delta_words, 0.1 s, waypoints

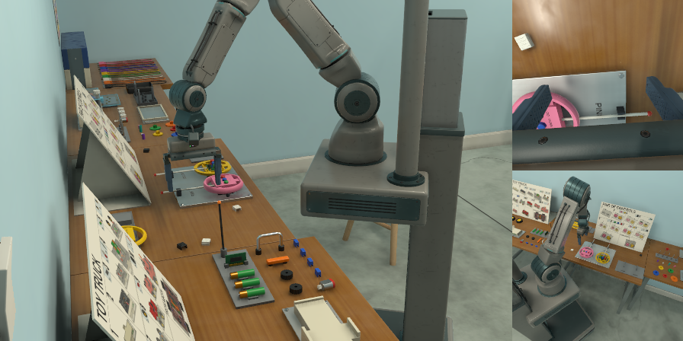R -173 607 1460, 0 100 0, -96 0 -28, 110. Base. Camera 674, -1 37 93, 100 3 0

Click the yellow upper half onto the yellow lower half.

R left 46 near 62 cw 1 B500500500
